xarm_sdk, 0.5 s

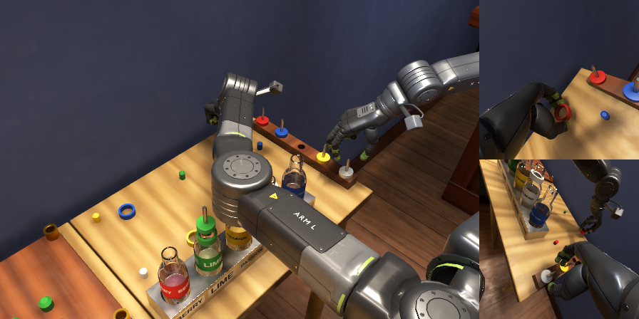R 437 -105 92, -1 0 -100, 67 74 -1, 45, tips 15 17 124, 24 77 126, 6 77 126, -10 40 66, -21 39 59. L 706 62 51, -1 0 -100, -98 21 1, 30, tips 15 -23 124, 24 -69 126, 6 -69 125, -10 -40 61, -21 -39 55. Base. Camera -27 530 775, 60 -41 -69, -56 -83 0
right.set_servo_cartesian([437.3, -104.5, 91.9, -179.6, -0.2, 137.9])
right.set_gripper_position(397)
right.move_thumb(14.9, 16.8, 124.3)
right.move_index(23.5, 76.6, 125.6)
right.move_middle(6.3, 76.6, 125.6)
right.move_ring(-10.0, 40.2, 66.0)
right.move_little(-21.4, 39.0, 59.4)
left.set_servo_cartesian([706.4, 62.0, 50.6, 179.4, 0.1, -102.0])
left.set_gripper_position(269)
left.move_thumb(15.0, -23.5, 124.1)
left.move_index(24.2, -69.3, 125.6)
left.move_middle(6.0, -68.5, 125.0)
left.move_ring(-10.0, -40.0, 60.8)
left.move_little(-21.0, -39.5, 55.0)
base.move(0.0, 0.0, 0.0)

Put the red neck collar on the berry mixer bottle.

right.set_servo_cartesian([436.7, -103.5, 92.2, -179.6, -0.2, 137.9])
right.set_gripper_position(399)
right.move_thumb(15.0, 16.4, 124.3)
right.move_index(23.5, 76.6, 125.5)
right.move_ring(-10.0, 40.4, 66.1)
right.move_little(-21.1, 39.0, 59.4)
left.set_servo_cartesian([629.3, 141.1, 113.3, 176.6, -0.1, -100.8])
left.set_gripper_position(136)
left.move_thumb(16.0, -38.6, 120.7)
left.move_index(23.2, -61.0, 123.6)
left.move_middle(6.0, -63.2, 123.0)
left.move_ring(-9.9, -41.4, 57.0)
left.move_little(-21.4, -40.8, 51.3)
base.move(0.0, 0.1, 0.0)
